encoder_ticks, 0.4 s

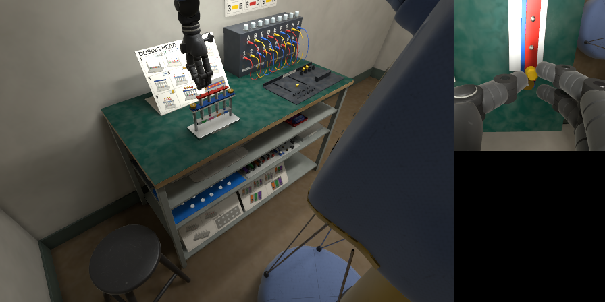R joints 118 11 -115 98 -70 27 0, 732 55 1033, -6 -4 -100, -99 10 5, 10, tips 0 -13 177, 15 17 178, -15 21 178. Torso joints 669. Base. Camera 25 554 1474, 54 -49 -68, -67 -74 -1
3385,2176,742,3161,1250,2356,2046,10,0,-13,177,15,17,178,-15,21,178,669,0,0,2048

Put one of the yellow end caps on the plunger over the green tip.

3371,2166,739,3157,1263,2342,2046,0,0,-11,175,15,14,177,-15,21,178,669,0,0,2048
